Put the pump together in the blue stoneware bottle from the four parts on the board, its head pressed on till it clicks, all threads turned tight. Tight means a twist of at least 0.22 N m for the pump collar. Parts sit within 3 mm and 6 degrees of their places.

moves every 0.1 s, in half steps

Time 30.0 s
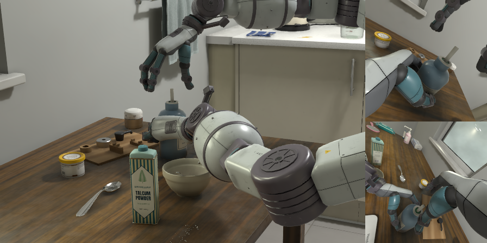C517 R486592661490599495412489454103t522497653i533621655m509621654e625545694 L488631658509550586600500490073t521488653i529396655m505394654e545605499

R417480529502522497500i500490500m500489500
R400508535501528494500i500490500m500489500 L498500499
R396534538501530494500t500499498i500489500m500489500
R398550539503530495500t500503499i500489500m500489500
R403564537504530497500t500507499i500489500m500490500
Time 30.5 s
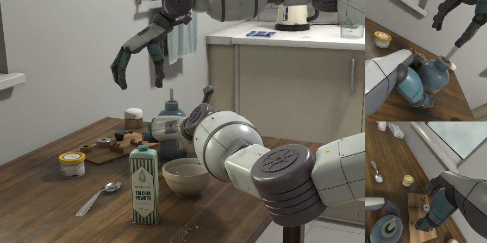C517 R463594669495600497403494475081t522503654i533605655m509604654e603532685 L488631658509550586600500490073t522488653i529396655m505394654e545605499

R406570536504530497500t499510500i500495500m500495500 Lt501482499
R411578535504530497500t499511500i500496500m500496500
R416580531505530496500t500501500i500499500m500499500
R427580528502528497500t500504500i500496500m500496500
R439574523504524497500t500499500i500499500m500499500
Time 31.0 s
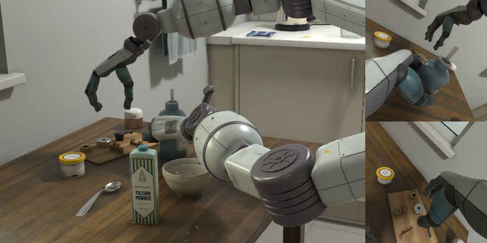C517 R441613677499600499400499500064t521513653i533598655m509597654e578534670 L488631658509550586600500490073t521489653i529396655m505394654e545605499

R458560518503518499500t500505500
R473542512503512499500t500502500i500499500
R489522508t501510499i500496499m500496499
R496510503502502501500t500501500i500501500m500501500
Rt500501500i500502500
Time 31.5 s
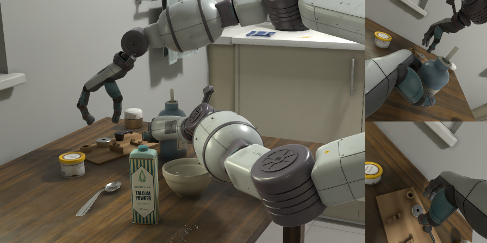C517 R435622680501600499400501509055t522519653i533594654m509595654e570539664 L488631658509550586600500490073t521489653i529396655m505394654e545605499

hold
R500502500t500502500i500498500m500498500
R500516500t500503500i500499500m500499500
R500532500t500512499i500494500m500495499
R502548501t500502500i500498500m500498500
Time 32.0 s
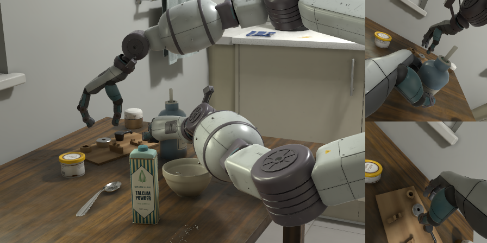C517 R435625680500600500400500510053t522522653i533595655m509595654e569541664 L488631658509550586600500490073t521489653i529396655m505394654e545605499

R502554501t500508499i500495499m500495499
R502552501t500496500i500501500m500500501
R500542500
R500536500
R500530500
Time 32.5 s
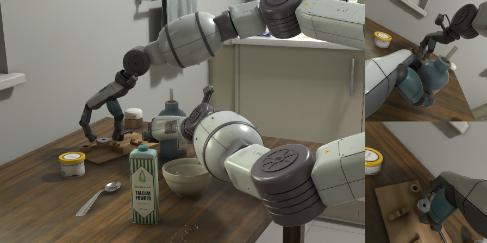C517 R435636680500600500400500510049t522524653i533593654m509593655e568547664 L488631658509550586600500490073t521489653i529396655m505394654e545605499

R500520500
hold
hold
Rt500501500i500499500m500498500
Rt500505500i500495500m500494500
Rt500508500i500492500m500491500
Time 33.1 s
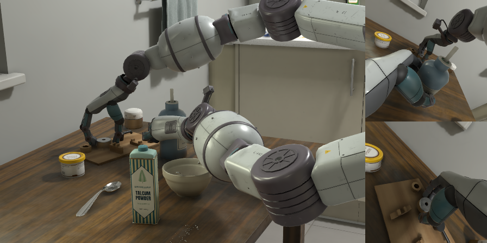C517 R435639680500600500400500510048t522524653i533592655m509591655e567548664 L488631658509550586600500490073t521489653i529396655m505394654e545605499

Rt500511500i500489500m500495500
Rt500500501i500499500
Rt501509498i500497499m500495498 Lt500481499m501507499
Rt502520495i499492497m500490496
Rt503529492i498487497m500486495
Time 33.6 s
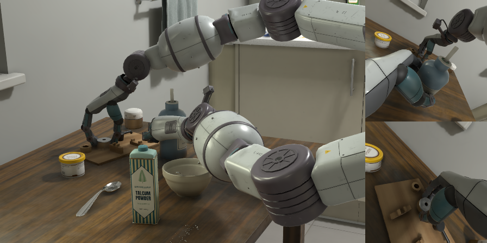C517 R435639680500600500400500510039t522528653i534588654m509586654e567548664 L488631658509550586600500490073t521488653i529396655m506394654e545605499

Ri498486497
Rt502528492i498484496m499485495
hold
hold
R500482500
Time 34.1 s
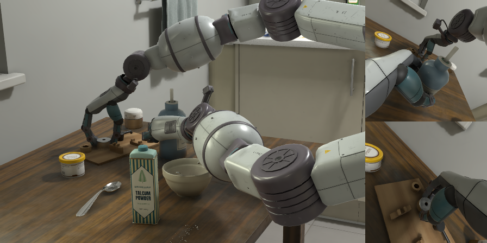C517 R435639680500600500400500510037t522529653i534587654m508585654e567548664 L488631658509550586600500490073t521488653i529396655m506394654e545605499

R503462499
R513440493500492500500
R528428486500482500500
R549418479500470500500
R564414472500464500500
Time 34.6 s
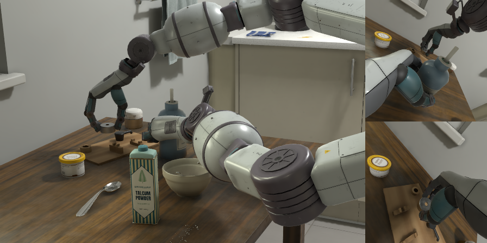C517 R439627678500600500400500502037t522529653i534587654m508585654e576541670 L488631658509550586600500490073t521488653i529396655m506394654e545605499

R573412468498462499500
R576414467498460499500
R577416465497460498500
R579418466497460498500
R580420465498460499500
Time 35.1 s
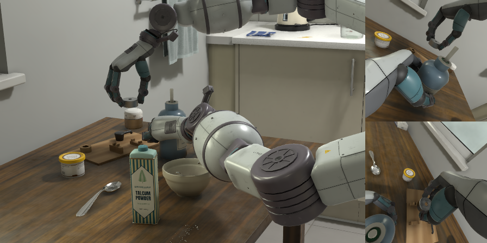C517 R459603669499600501406499465037t522529653i534587654m508585654e596536682 L488631658509550586600500490073t521488653i529396655m506394654e545605499

R581426466499462497500
R580434465497464496500
R573448468497468496500
R558468475497476498500
R539484483498482499500
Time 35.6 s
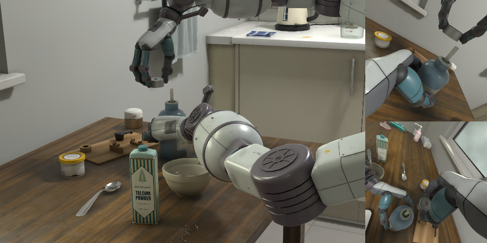C517 R478589662499600500420499440037t522529653i534587654m508585654e610537688 L488631658509550586600500490073t521488653i529395655m506394654e545605499

R521496491
hold
R501500498499500497500 Lt502482499m500508499
hold
R503500499
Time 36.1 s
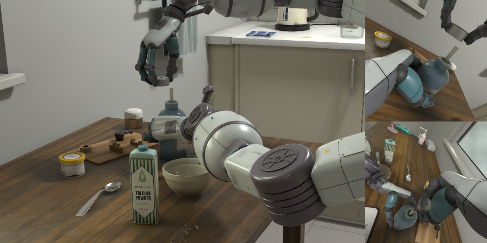C517 R481588660500600500423500437037t522529653i534587654m508585654e611538689 L488631658509550586600500490073t521488653i529396655m506394654e545605499

R513504501499500497500
R524508498
R531512497499500497500m500487496
R531516497499500497500
R522520498
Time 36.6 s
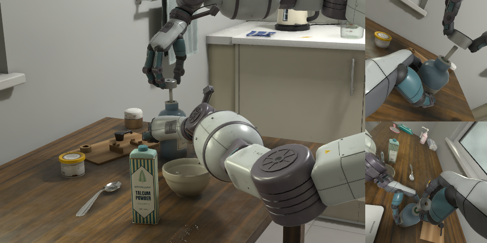C517 R487591660502600500423501437037t522529653i534587654m508585654e615540691 L488631658509550586600500490073t521488653i529396655m506394654e545605499

R507524499498500499500
R500522500
R500520500
R503516499
R502514501
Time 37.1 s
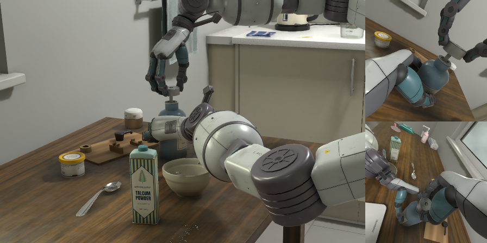C517 R488596660502600499423501437037t522529653i534587654m508586654e616542692 L488631658509550586600500490073t521488653i529396655m506394654e545605499

R500510500
hold
hold
hold
R499496502
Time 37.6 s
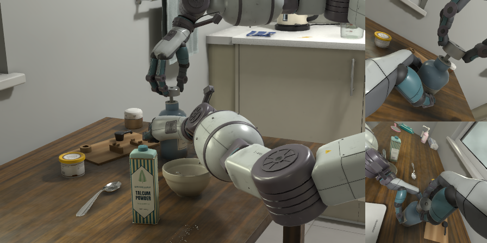C517 R488596660502600499423501437037t521529653i534587654m508585654e617542692 L488631658509550586600500490073t521488653i529396655m506394654e545605499

R497482501
R496466500
R493458501
R481470501
R467488502
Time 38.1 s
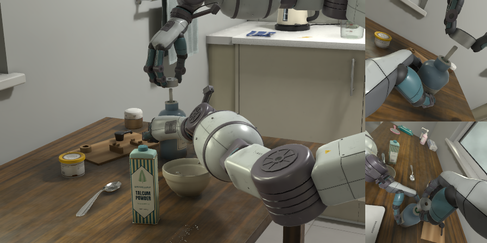C517 R487589660502600499423501437037t521529653i534587654m508586654e615539691 L488631658509550586600500490073t521488653i529396655m506394654e545605499

R463500500
R469502501
R484500500
R495500502
hold
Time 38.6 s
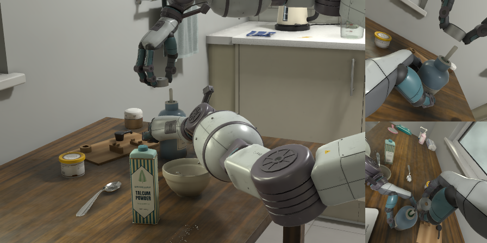C517 R480589660503600499423501437037t521529653i534587654m508586654e609536688 L488631658509550586600500490073t521488653i529396655m506394654e545605499

hold
R513502498
R526506499501500503500
R535510499503500504500
R534514501
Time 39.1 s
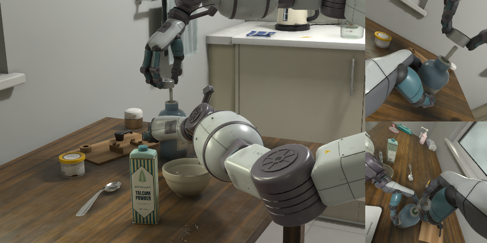C517 R485590660501600500422501437037t521529653i534587654m508586654e614539690 L488631658509550586600500490073t521488653i529396655m506394654e545605499

R523518499
R510522499
R503524499
R500522500
R499516502
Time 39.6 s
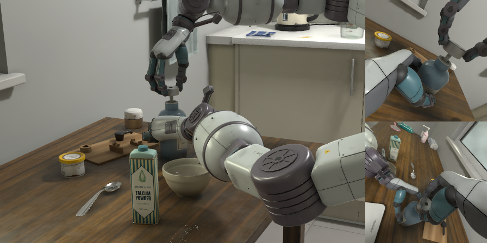C517 R487596660501600500423501437037t521529653i534587654m508586654e617542692 L488631658509550586600500490073t521488653i529396655m506394654e545605499

R499512502
R500508500
hold
hold
hold
R500506500
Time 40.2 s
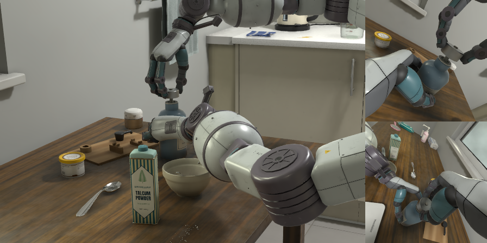C517 R487597660501600500423501437037t521529653i534587654m508586654e617542692 L488631658509550586600500490073t521488653i529396655m506394654e545605499

R502514501499500502500
R502518501
R502518501
R501516498
R501516498
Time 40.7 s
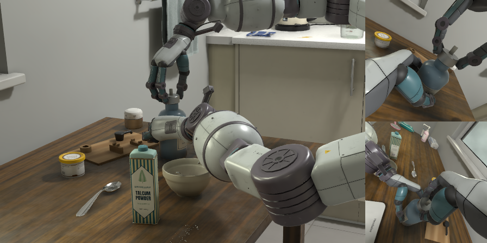C517 R488601660500600500423500437037t521529653i534587654m508586654e617543692 L488631658509550586600500490073t521488653i529396655m506394654e545605499

R500516500
R500516500
R500510500
R500504500
hold
hold
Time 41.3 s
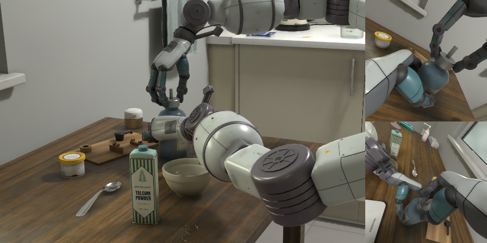C517 R488604660500600500423500437037t521529653i534587654m508586654e617544692 L488631658509550586600500490073t521488653i529396655m506394654e545605499

R500502500502522501500 Lt501478498i500513499m500509499
R500502500502546501500 Lt501471496i500518498m500511498
R502502501500564500500 Lt501469496m500512498
R500504500500570500500 Lt502468496i500519498m501513498
R500504500502572501500
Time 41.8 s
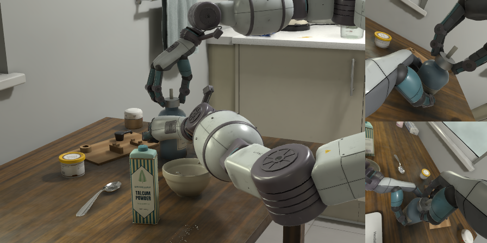C517 R488604660501600500404501471037t521529653i534587654m508585654e623545694 L488631658509550586600500490072t521488653i529396655m505394654e545605499

R500502500502572501500e508506502
R500502500502574501500
R498504499502574501500
R498502499502580501500e464472487
R497502501503586499500
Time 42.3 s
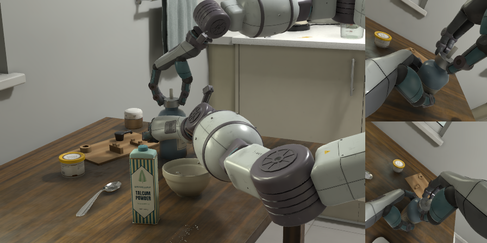C517 R488604660500600499407500536037t521529653i534587654m508585654e621543693 L488631658509550586599499490072t521488653i530396655m506394654e544605499

R497502501503594499500
R498502499503600499500
R498502499503608499500e400436446
R497502501504612497500
R497502501504614497500
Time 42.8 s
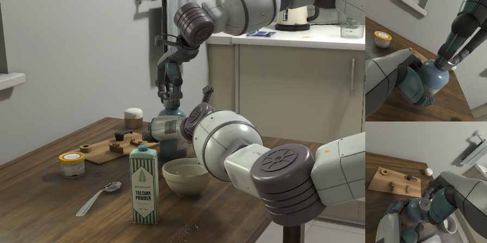C517 R488604660499600499470501595037t521529653i534587654m508585654e601528682 L488631658509550586599499490072t521488653i530396655m506394654e544605499

R497502501502616497500
R498504499502616497500e394468419
R497502501503616495500t505529492i497485497m501487496e401466414
R497502501503616495500e410470415
R497502501502616497500e422486426
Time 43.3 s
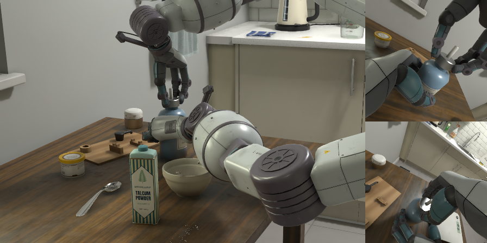C517 R488604660499600499565501576037t520529653i533587655m509586655e577520663 L488631658509550586599499490072t522488653i530396655m506394654e544605499

R497504501501608498500e433492435
R497504501499584497500e452492447
R498504499499560497500e458472440
R498504499499538497500e468462438
R497502501498520499500
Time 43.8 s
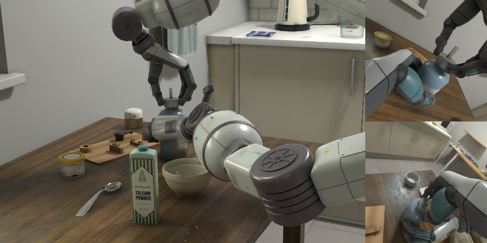C517 R487604659500600500598500518037t520529653i533587655m509586655e565514648 L488631658509550586599499490072t522488653i530396655m506394654e544605499

R497502501498506499500
hold
hold
hold
hold
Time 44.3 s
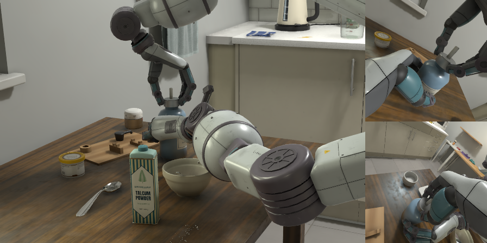C517 R487604660500600500599500516037t521529653i533587655m509586655e565513647 L488631658509550586599499490072t522488653i530396655m506394654e544605499

L497502501
hold
Rt506529492
hold
hold
R500504500t502515497i499492498m500493498e498496495 L500502500
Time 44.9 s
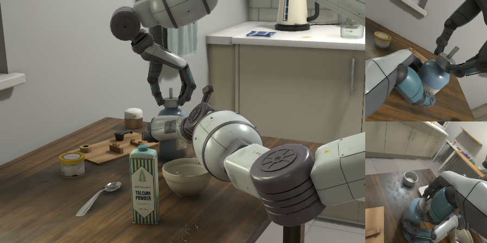C517 R487604659500600500599500516037t522529653i533587655m509585655e565513647 L488631658509550586599500490072t522488653i530396655m506394654e544605499

R503504499498496499500t499500500i500499500m500501500e499492493
R504504497498478499500t499500500i500501500 Le498498499
R501504498498454499500t499500500m500501500
R500502500500422500500t500501500i500502500m500501500
R503502499500400500500t500500499m500501500e546458521
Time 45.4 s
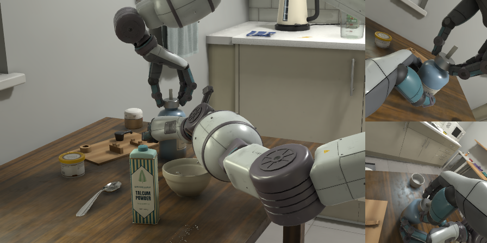C517 R487605659500600500590500544042t521525653i533588655m509587655e567508647 L488631658509550586600500490072t521488653i530396655m506394654e544605499

R504498497497388501500t500497500i500505500m500505500e566472551
R504498497497386501500t499495500i500506500m500508500
R502500501499384502500t499495500
R501500498499384502500m500503500
R501500498499386502500t500500499i501500500
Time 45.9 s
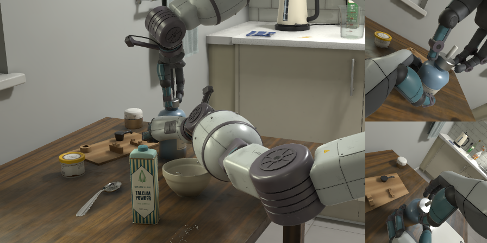C517 R488604660501600500511500599055t521519653i533595655m509595655e586502660 L488631658509550586600500490072t521488653i530396655m506394654e544605499

R503500499497386501500t500502500m500500499
R502502501497386501500
R500502500497386501500
R500502500496396503500
R500500500496408503500
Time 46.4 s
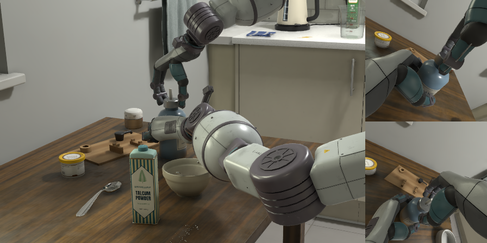C517 R488604660501600501424501565053t521521653i534595655m509595654e611513680 L488631658509550586600500490072t521488653i530396655m506394654e544605499

R500500500496416503500
R498498499498424503500
R498500499499430502500
R497500501497434501500i500498499m500499500
R497500501497438501500t500504500i500496499m500496500
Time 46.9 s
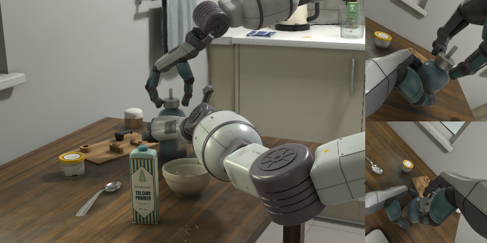C517 R488605660501600502401500511053t521521653i534595655m509595654e622527689 L488631658509550586600500490072t521488653i530396655m506394654e544605499

R499498502497442501500i500496500
R499498502497460501500t500505500m500499500
R499498502497482501500t500499500i500501500m500500501
Rt500501500i500499500m500499500
Rt501511498i499494499m499494499
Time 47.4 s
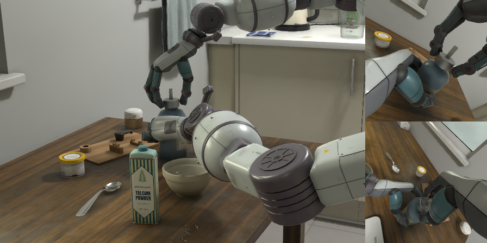C517 R488604660500600500403500477047t521524653i534591654m509592655e623533691 L488631658509550586600500490072t521488653i530396655m506394654e544605499

Rt500502500i500498500m500498500
Rt500499500m500496500
Ri500501500m500496500
Rm500495500
Rt500505500i499498500m500498500
Rt501517497i499492499m500494498
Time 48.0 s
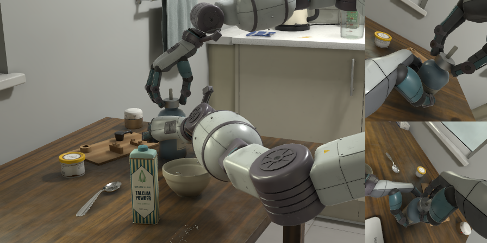C517 R488604660500600500403500477042t521526653i534589654m509587655e623533691 L488631658509550586600500490072t521488653i530396655m506394654e544605499

Rt502527494i499487498m499489496
R500500500500502500500t502528493i499487497m499487495
R500500500500518500500t502524494
R500500500500540500500t501519496i499490498m500490497
R500500500501556498500
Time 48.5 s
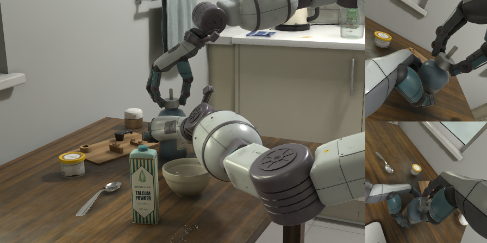C517 R488604660500600500400500495038t521529653i534587654m509586654e623531691 L488631658509550586600500490072t521488653i530396655m506394654e544605499

R501500498503562499500t502521495i499489498m500489497e489462487
R501502498503564499500t503524494i498488497m500488496e485492494
R500502500502568501500t503527493i498486497m499486496e476514498
R502502501500578500500t504529492m499486495
R502500501502588501500e439452466
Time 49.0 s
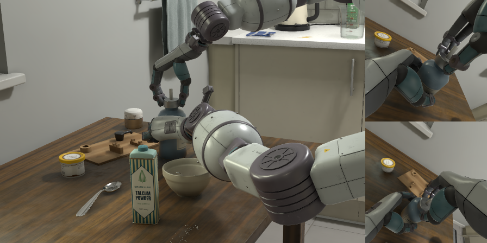C517 R488604660500600499412500547037t521529653i534587654m509586654e618526688 L488631658509550586600500490072t521488653i530396655m506394654e544605499

R501500498503598499500
R499500497504608497500
R498500499502614497500
R498500499502614497500 Lt503469496
R500500500502614497500
